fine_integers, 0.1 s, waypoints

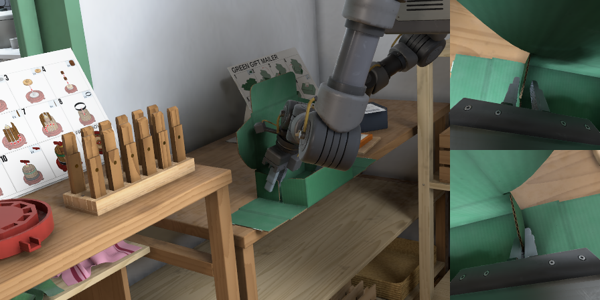R 470 -124 748, 46 0 -89, -1 -100 0, 2. L 473 108 778, 46 -2 -89, -5 -100 0, 24. Base. Camera -420 1337 1331, 62 -73 -28, -78 -62 -10
47048,-12381,74827,30511,-179,7437,242,47310,10755,77797,30414,-696,7345,2370,0,0,0

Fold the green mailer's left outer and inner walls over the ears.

47134,-12581,74014,30516,-89,7412,7,44769,11615,82179,30410,-695,7350,2370,-5,0,8
